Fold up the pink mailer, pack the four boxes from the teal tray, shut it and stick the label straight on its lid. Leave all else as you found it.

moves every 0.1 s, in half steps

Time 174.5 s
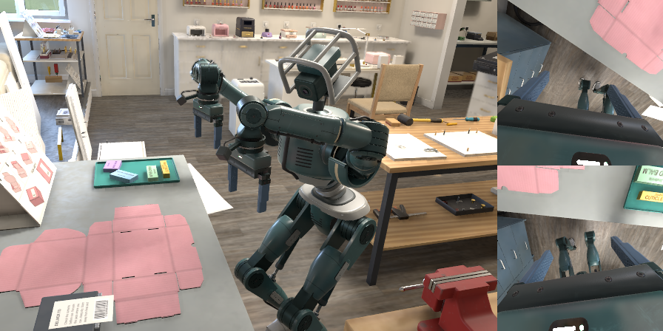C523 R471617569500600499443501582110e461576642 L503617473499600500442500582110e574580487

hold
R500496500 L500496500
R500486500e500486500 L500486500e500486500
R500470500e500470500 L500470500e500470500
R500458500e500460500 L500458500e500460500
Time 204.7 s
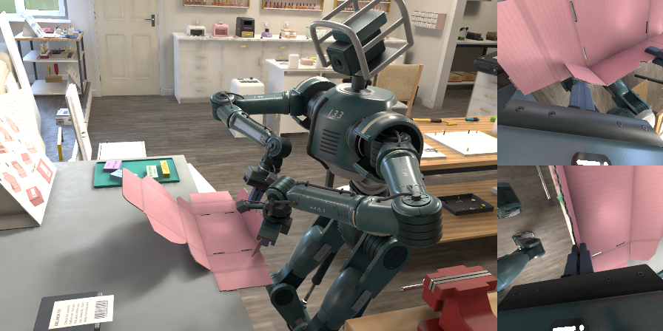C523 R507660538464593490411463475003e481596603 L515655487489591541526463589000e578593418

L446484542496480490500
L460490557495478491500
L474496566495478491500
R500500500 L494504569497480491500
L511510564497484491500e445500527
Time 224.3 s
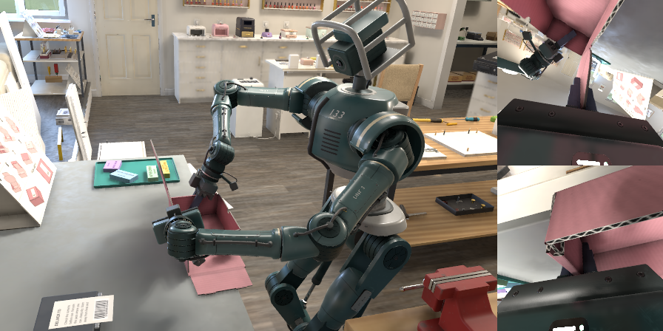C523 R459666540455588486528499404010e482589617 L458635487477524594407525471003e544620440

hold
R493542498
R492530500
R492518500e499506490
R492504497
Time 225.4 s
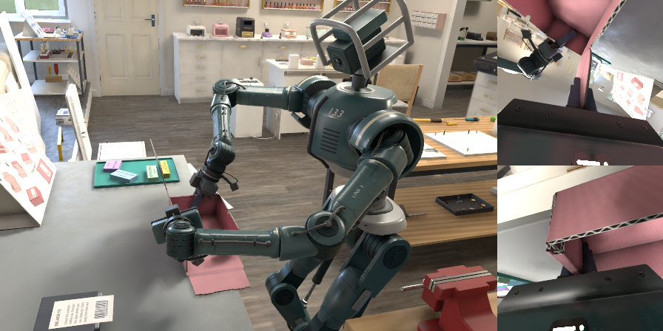C523 R459665540454588487527500404010e482588617 L457635487478524595407525472003e544619441

hold
hold
L500502503500502497500
L499502501501500499518
L499502501
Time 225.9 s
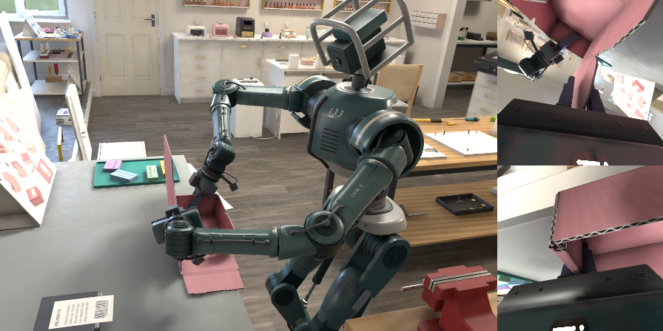C523 R459665540453587488526501403009e482588617 L457636488480525595408527473026e543619441

hold
hold
L500502497499500499503
L507492461
L517478416
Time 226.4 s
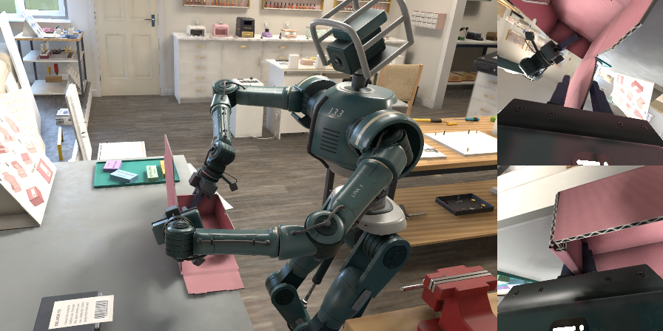C523 R459665540452587487526500404009e482588617 L458635485480525595408528473039e544618440

R499502499499500501500 L520474396498500504500
L519482403494502508490
L509502437481504521500
L501522469471504533486
L496534487463506540500e522496479
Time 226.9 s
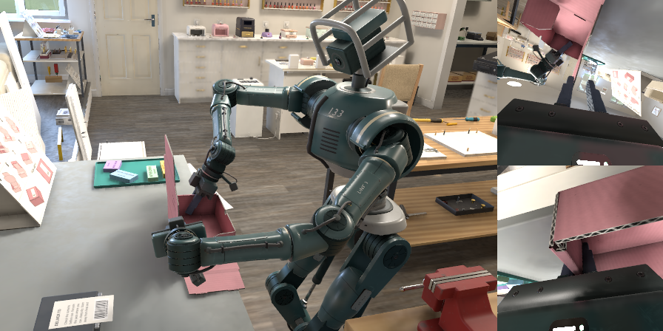C523 R459665540452587487527500404009e482588617 L462633464477534591404510472020e546613436

L493538490462506541490
L493536490462506541500
L493536490463506543489
L495538491465506541500
L494542497466504537500
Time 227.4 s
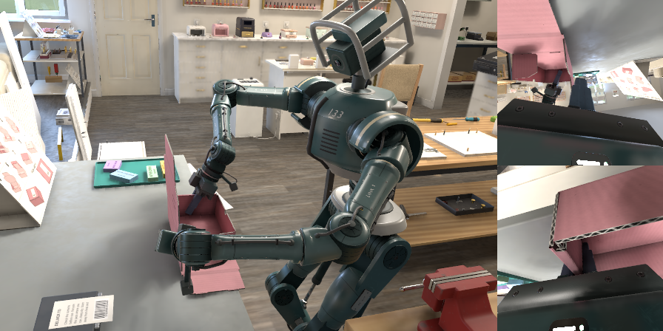C523 R459665540452587487527500404009e482589617 L460643462465553577408464483000e554615431

L490550512475502526500
L489558529487502512500
L503552533486504511500
L526534525477508516500
L546516517465514522500e550486469
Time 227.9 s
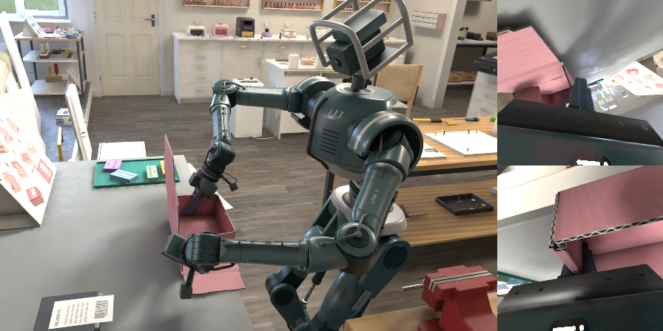C523 R458665540452587487527500404009e482589617 L461656468457560568416445496000e560620430

L556504519458518526500
L554500526455520525500
L548500537455522523500
R499504501 L535500546454524521500
L524500549454524521500
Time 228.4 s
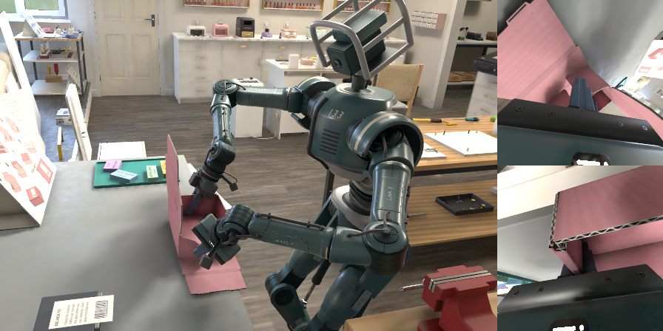C523 R459665540452587487527500404009e482589617 L474657476453574547434435537000e570613423

L510498554454526518500
L500500555453528517500
L488500555453528517500
L479500550454528516500
L466500543456526511500
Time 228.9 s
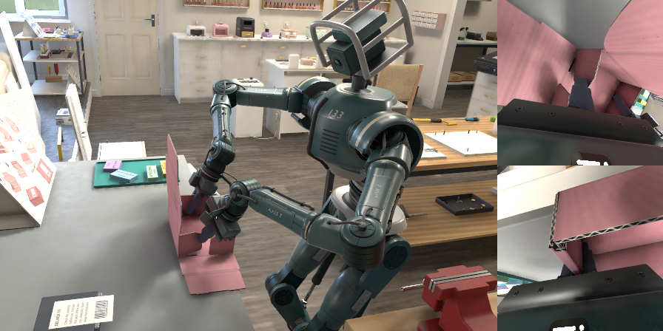C523 R459665540452587487527500404009e482589617 L473657490449582525459451577000e559614428

L458500534462524509500
L453500525474516505500
L451498515
L472466488e486478502
L503426459503502500500e518458472
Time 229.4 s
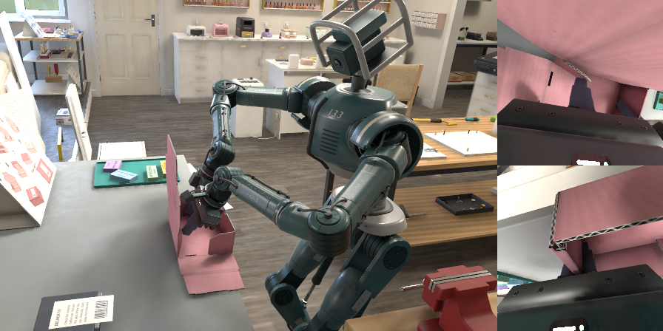C523 R458665540453587487527500404009e482589617 L462654495448584515471466589000e546612435

L536430433510506493500e552458451
L560464421519510485500e581472443
L573488415525512482500e598482446
L581498413529514481500e605484454
L583502411530516480500
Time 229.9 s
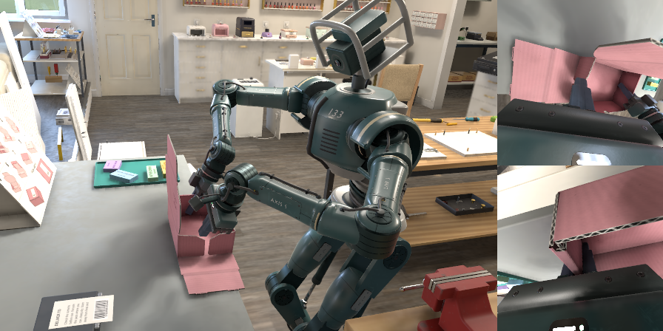C523 R458665540452587487527500404009e482589617 L479643474460585534474454585000e567604422

L583502411528516480500
L582502409528516480500
L581502413528516480500
L556502442520510486500
L520502478509504495500
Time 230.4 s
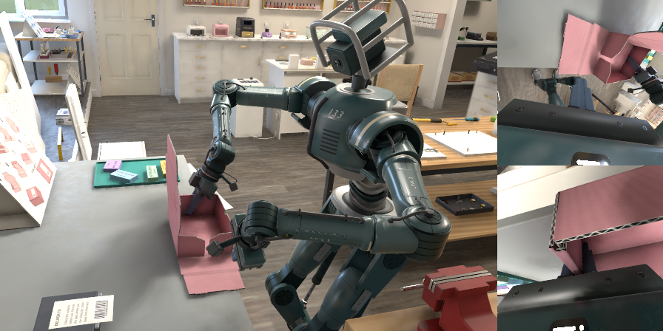C523 R458665540452587487527500404009e482589617 L499643452479579558476438575000e585601418

hold
hold
L500500500
hold
L501504499
L517536492499502499500
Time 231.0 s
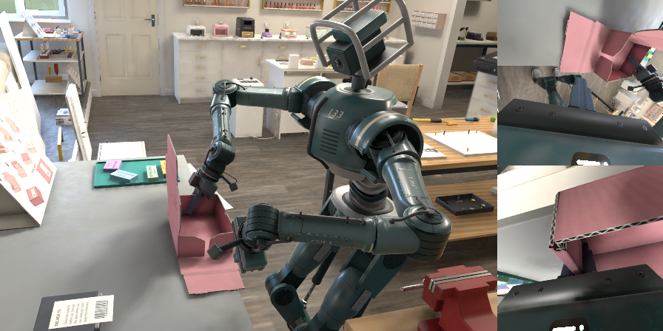C523 R458665540452587487527500404009e482589617 L499644452480579559476438575000e585601418

L539576483499504499500
L546598482501504499500
L541598486503504500500
L523586501504502502500
L504568521504500502500
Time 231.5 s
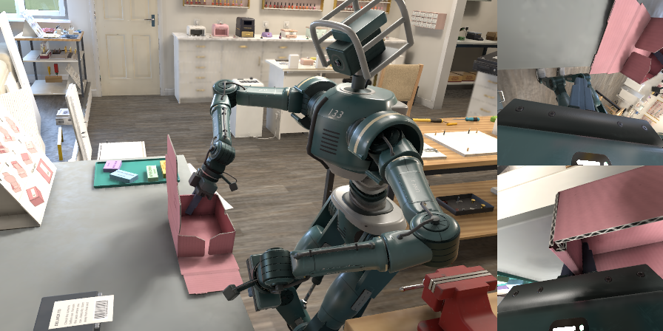C523 R458665540452587487527500404009e482589617 L509667449482578560478437575000e591605418

L489538546504500502500e481516504
L480502563
L478468559
L480446543503500500510
L468436527507500502508
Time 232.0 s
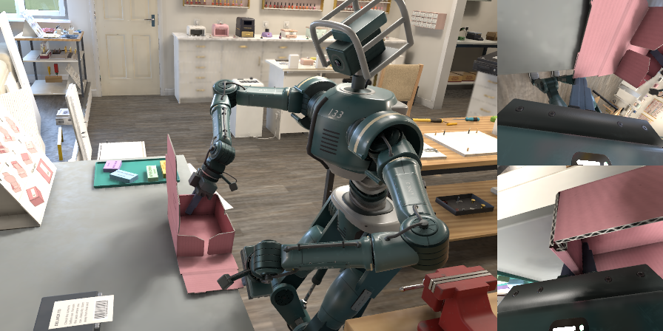C523 R458665540452587487526500404009e482589617 L504665462482576562479435573000e587606419

L457436516507500502514
L447442511504500502500
L441448517503500500520
L443452527
L452458540497500500523
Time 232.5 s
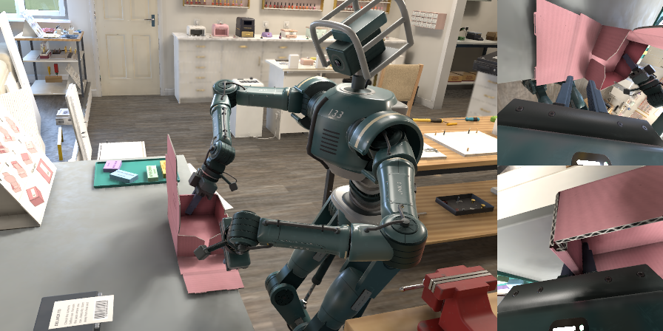C523 R458665540452587487527500404009e482589617 L491650467481573565479432570031e575607420

L464470553
L474484563500500500512e463498510
L480500566500500500500
L481512562
L484514556497500500500
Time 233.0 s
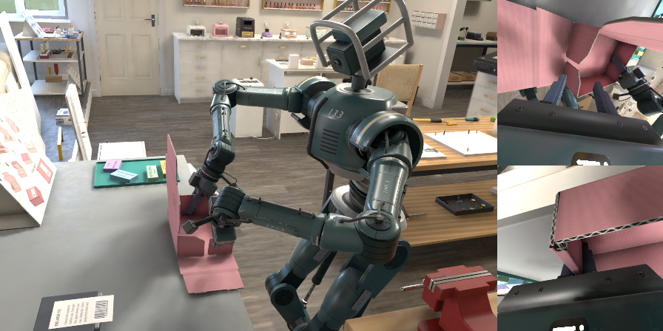C523 R458665540452587487527500404009e482589617 L483647484481575564479433572052e564608424

L484510550493500498496
L489512538479500492500
L495516521462500489494
L497520508451500486500
L498524504447500484497
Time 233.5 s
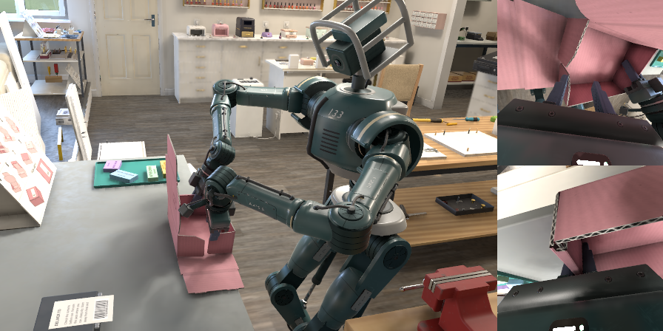C523 R458665540452587487527500404009e482589617 L481651492488590542475456586045e551606430

L499530501447500484500
L500536497448500486496e439480543
L502542496459500489500e449484539
L500546494471500492487e468500530
L503532492485500495500
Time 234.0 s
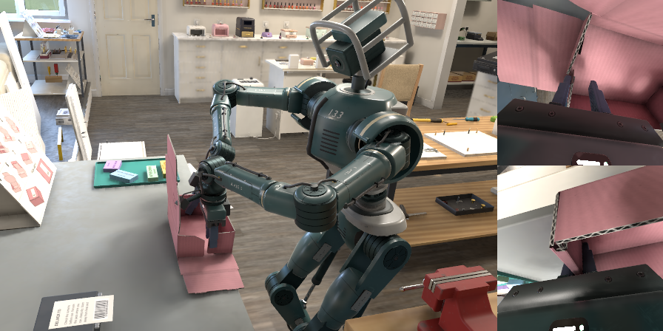C523 R458665540452587487527500404009e482589617 L481661491499600502472498596030e537602440

L505512490496500498482
L505500487
L503496489500502500490
L502498493
L500500497500500500500
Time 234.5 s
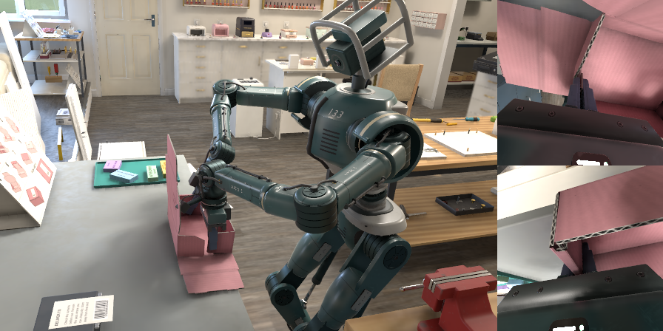C523 R458665540452587487527500404009e482589617 L482662489500600500472500596004e538602439

hold
hold
L500514500
L500528500
L500536500
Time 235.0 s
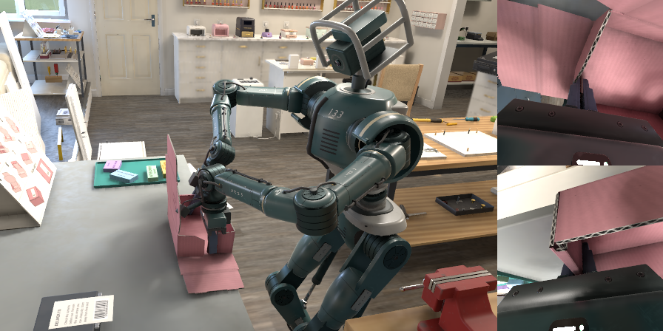C523 R458665540452587487527500404009e482589617 L482666489500600500472500596004e538604439

L500534500
L499520501
hold
hold
L500516500
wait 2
L500508500
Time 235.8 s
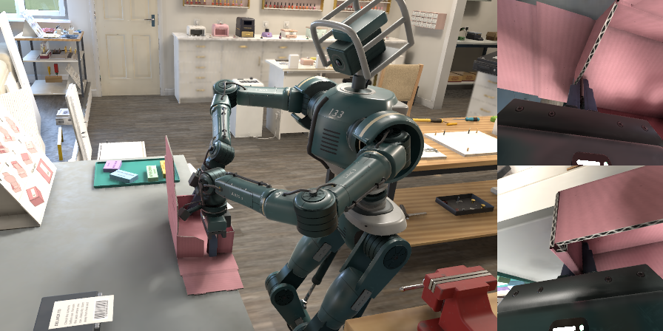C523 R459665540454588488526500403009e482589616 L482668489499600499472500596004e538605440

L500502500501500499522
L500500500
hold
hold
hold
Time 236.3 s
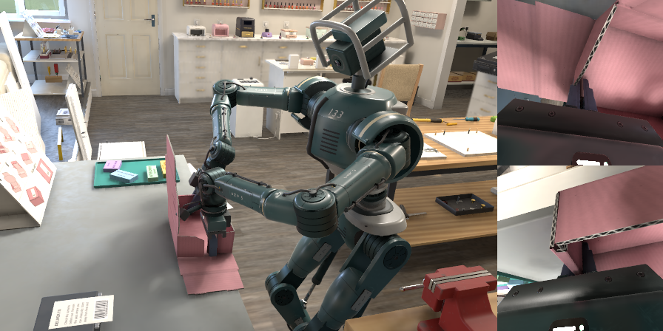C523 R459665540453587487526500404009e482589617 L482667489500600500472500596007e538605440

hold
hold
hold
L499498499500500500523
L497472506
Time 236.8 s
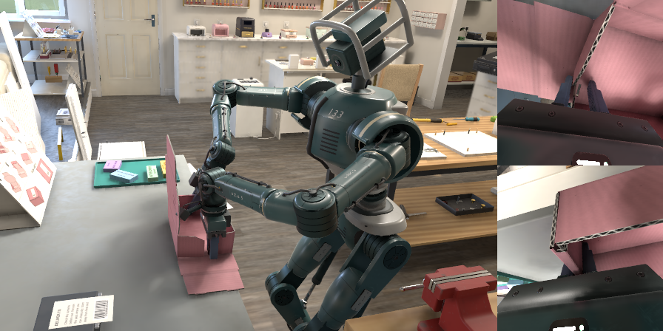C523 R459665540452587487527500404009e482589617 L482667489500600500472500596034e538605440

L495442513499502501516
L495414515495514510500e495452494
L495400510492526518500
L497412503490536518500
L497440503488542514500
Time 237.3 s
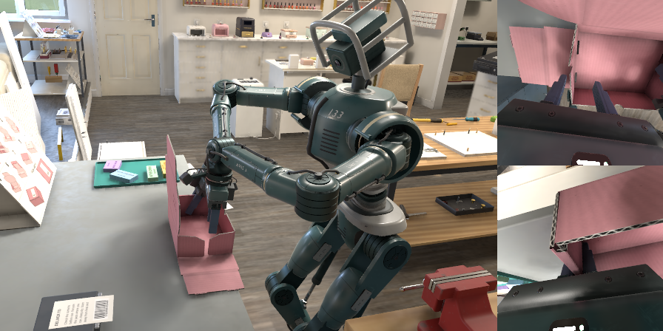C523 R459665540452587487527500404009e482589617 L481646491489599496489503599050e537594438

L497470500486548508500
L496488498486552505500
L497498497486552502500
L496498496484552504500
L496498498484552504500
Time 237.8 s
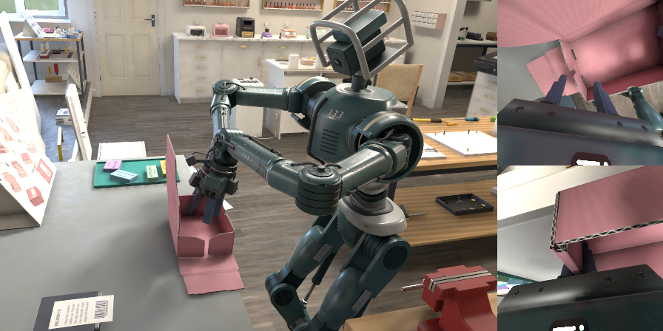C523 R459665540452587487527500404009e482589617 L480641491480597490536517592050e538591438

L496498498484552504500
L496498498484552504500e503486494
L497498497483552502500
L496498498483552502500
L496500498484552501500
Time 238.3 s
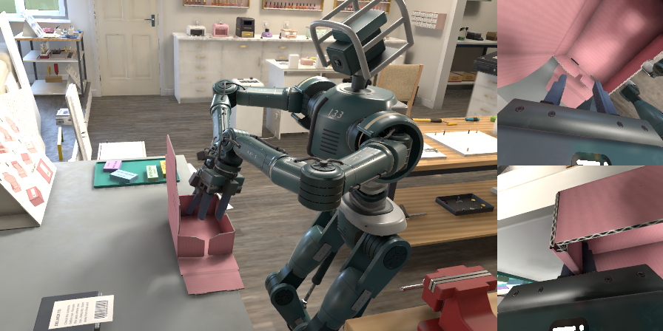C523 R459665540452587487527500404009e482589617 L479641491471595487574531560050e538588437

L496498498483552499500
L496498498482552501503
L496500498482550501500
L494502497480550499500
L493500498480550499500e503488497
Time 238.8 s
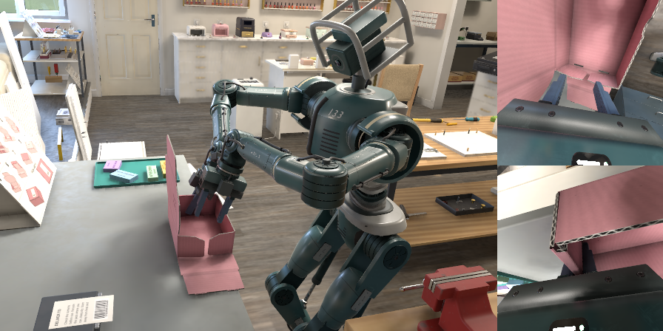C523 R459665540452587487527500404009e482589617 L478640490465592486592537513053e540586436

L494502500479550498500
L494502500479550498500
L494502500477550496504
L494502500477550496500
L493504501476550498505
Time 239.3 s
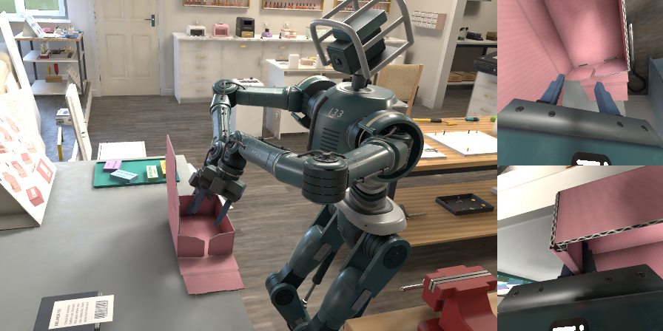C523 R459665540452587487527500404009e482588616 L477641490460590485587532462057e540584436

L494504500476550498500
L494502500477550496500e500484503
L493502498477550496500
L493504501476548498504
L493504501476548498500
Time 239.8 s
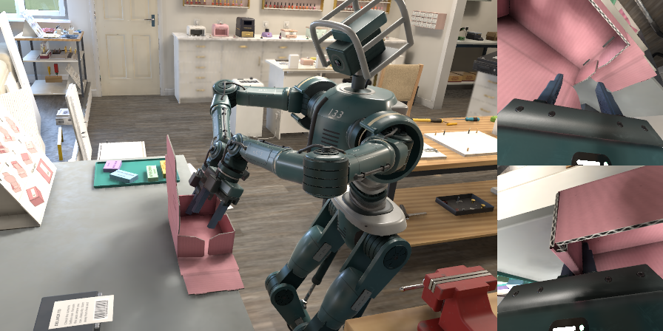C523 R459665540452587487527500404009e482589617 L475642490455588485559516421063e539581436

L494504500476548498500
L493508498479544498500
L490518498483536497500
L487532498490520498500
L486544497
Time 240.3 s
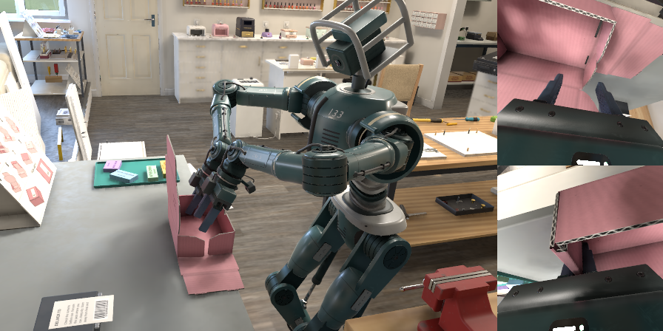C523 R459665540452587487527500404009e482589617 L473646490452587486528500404063e539581437

L486550494
L487550495500500500475
L490552495e493520504
L493548493500500500465
L499528490
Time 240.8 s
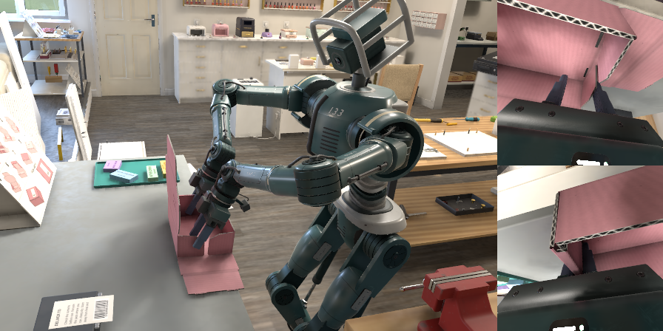C523 R459665540452587487527500404009e482588616 L469659488452587486528500404042e537587438

L503510489500500500470
L502496487
L502496487500500500484
L502498493
hold
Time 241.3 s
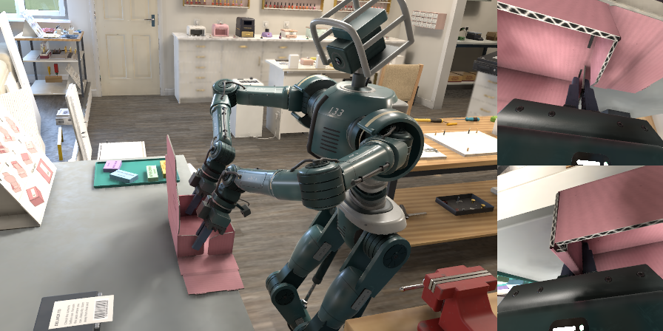C523 R459665540452587487527500404009e482588616 L470660485452587486528500404007e539588437

hold
hold
L500504500
L500514500
L500524500
L500528500
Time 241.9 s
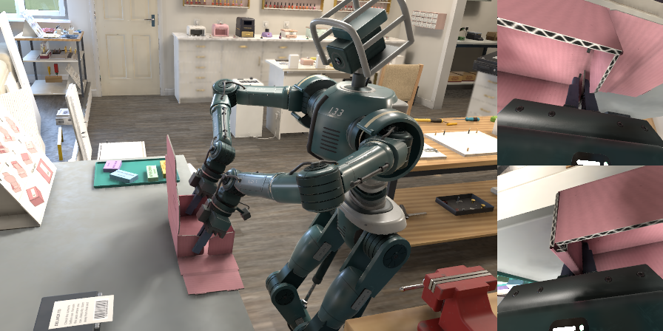C523 R459665540452587487527500404009e482588616 L470663485452587486528500404007e538589437

L500526500
L500526500
L501530501
L504530502
hold
